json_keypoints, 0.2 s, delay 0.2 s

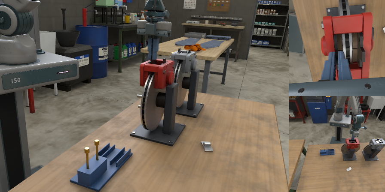R 546 255 1039, 0 0 -100, 96 28 0, 4. Base. Camera 1093 -480 1195, -58 75 -32, 78 63 5
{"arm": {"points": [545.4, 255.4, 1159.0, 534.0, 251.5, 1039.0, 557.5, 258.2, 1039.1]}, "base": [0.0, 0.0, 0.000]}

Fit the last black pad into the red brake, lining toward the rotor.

{"arm": {"points": [544.5, 255.4, 1156.9, 535.0, 252.1, 1036.9, 554.6, 257.7, 1036.9]}}
